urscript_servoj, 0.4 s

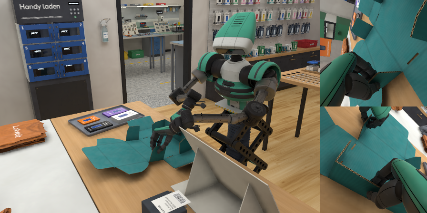R joints 57 14 -61 105 16 -98 66, 502 36 55, 1 2 -100, 100 -5 1, 0, tips 14 34 124, 20 46 123, 4 47 123, -13 47 121, -27 49 109. L joints 74 28 -55 58 89 -58 -86, 703 131 69, 51 -1 -86, 1 100 0, 0, tips 15 -38 124, 21 -51 124, 4 -51 125, -12 -50 122, -28 -50 110. Torso joints 224. Base. Camera 1304 1066 706, -52 -78 -35, -83 56 -2
servoj([1.0035, 0.2467, -1.0687, 1.8291, 0.2871, -1.7121, 1.1496]) # right
rq_move(255) # right
set_thumb([0.014, 0.034, 0.124]) # right
set_index([0.020, 0.046, 0.123]) # right
set_middle([0.004, 0.047, 0.123]) # right
set_ring([-0.013, 0.047, 0.121]) # right
set_little([-0.027, 0.049, 0.109]) # right
servoj([1.2856, 0.4856, -0.9623, 1.0156, 1.5475, -1.0181, -1.5035]) # left
rq_move(255) # left
set_thumb([0.015, -0.038, 0.124]) # left
set_index([0.021, -0.051, 0.124]) # left
set_middle([0.004, -0.051, 0.125]) # left
set_ring([-0.012, -0.050, 0.122]) # left
set_little([-0.028, -0.050, 0.110]) # left
set_torso([0.224])
set_base([0.000, 0.000, 0.0000])

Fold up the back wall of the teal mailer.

servoj([0.9914, 0.2512, -1.0810, 1.8146, 0.2771, -1.6927, 1.1547]) # right
set_thumb([0.018, 0.057, 0.115]) # right
set_index([0.020, 0.038, 0.120]) # right
set_middle([0.005, 0.044, 0.122]) # right
set_ring([-0.012, 0.045, 0.119]) # right
servoj([1.0984, 0.7210, -0.9467, 1.4798, 1.4113, -0.7877, -1.3701]) # left
rq_move(254) # left
set_thumb([0.017, -0.058, 0.115]) # left
set_index([0.020, -0.043, 0.121]) # left
set_middle([0.004, -0.044, 0.122]) # left
set_ring([-0.012, -0.046, 0.120]) # left
set_base([0.000, 0.000, -0.0003])
